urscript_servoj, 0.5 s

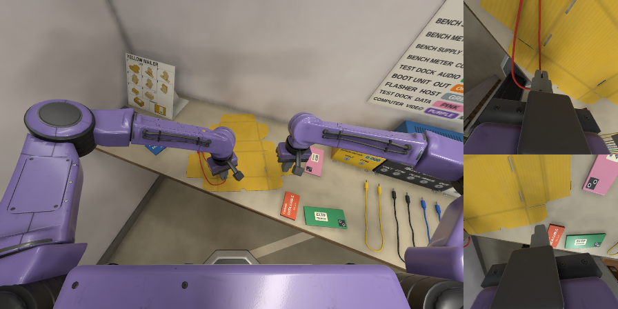R joints 96 55 72 116 -65 -91 87, 443 -196 122, 0 1 -100, 2 -100 -1, 0. L joints 100 19 61 101 -64 -75 126, 437 32 71, -1 2 -100, 44 -90 -2, 2. Torso joints 800. Base. Head 0 56. Camera 121 -1 684, 56 0 -83, 0 -100 0
servoj([1.6798, 0.9601, 1.2569, 2.0291, -1.1396, -1.5911, 1.5118]) # right
rq_move(255) # right
servoj([1.7409, 0.3347, 1.0606, 1.7690, -1.1193, -1.3127, 2.1945]) # left
rq_move(251) # left
set_torso([0.800])
set_base([0.000, 0.000, 0.0000])
set_head([-0.0009, 0.9779])

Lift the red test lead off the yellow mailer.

servoj([1.6804, 0.9590, 1.2549, 2.0257, -1.1355, -1.5968, 1.5113]) # right
rq_move(254) # right
servoj([1.6293, 0.1972, 1.0209, 1.6431, -1.2112, -1.2088, 2.3452]) # left
rq_move(255) # left
set_torso([0.802])
set_base([0.000, 0.000, 0.0001])
set_head([-0.0026, 0.9770])
